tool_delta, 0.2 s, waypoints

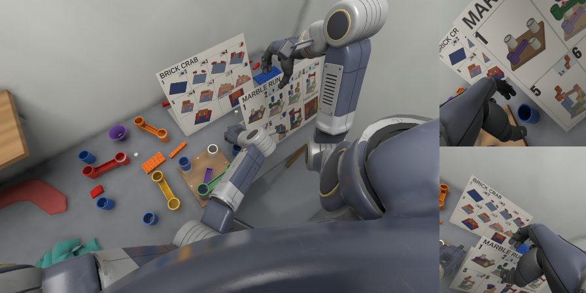R 154 397 419, 0 100 0, -45 0 89, 52, tips 15 13 125, 24 81 126, 6 80 126, -10 40 66, -22 39 59. L 74 680 354, -1 100 0, 43 0 -90, 64, tips 15 -7 125, 24 -86 126, 6 -86 125, -10 -40 66, -22 -39 60. Base. Camera 784, 0 90 45, 100 0 0

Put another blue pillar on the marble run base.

R500500500500500500499t500500500i500501500m500501500r500500500l500500500 L502501509499501497499t500501500i500500500m500500500r500500500l500500499
